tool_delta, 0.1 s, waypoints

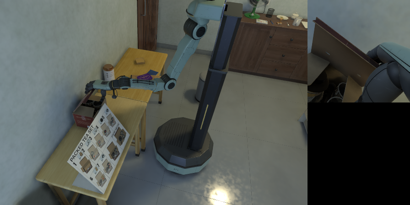R -374 977 1093, -48 87 11, -85 -49 19, 94, tips 20 0 149, 27 113 150, 5 112 150, -16 113 145. Base. Camera 1881, 3 68 73, 100 -4 0

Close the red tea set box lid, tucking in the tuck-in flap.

R506499500510500499500t500501500m500499500r500500500 B500500500
